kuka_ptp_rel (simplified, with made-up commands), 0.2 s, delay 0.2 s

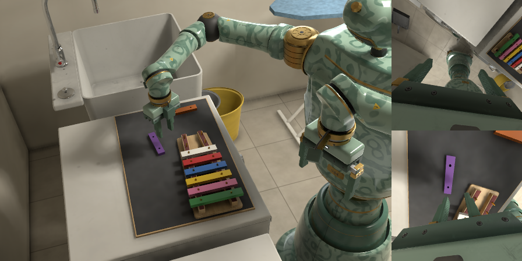R joints 92 75 -87 100 -126 106 74, 453 -445 92, -1 0 -100, -99 -11 1, 36. L joints 138 34 -100 105 163 -116 108, 415 133 328, 0 0 -100, 0 -100 0, 110. Torso joints 300. Base. Camera 996 492 1056, -43 -61 -67, -78 62 -6

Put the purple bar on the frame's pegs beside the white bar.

R: PTP_REL {A1 -1.32, A2 -0.86, A3 0.45, A4 -3.55, A5 0.25, A6 -0.88, A7 4.20}
L: PTP_REL {A1 -0.04, A2 0.08, A3 0.00, A4 0.04, A5 -0.04, A6 0.01, A7 -0.03}
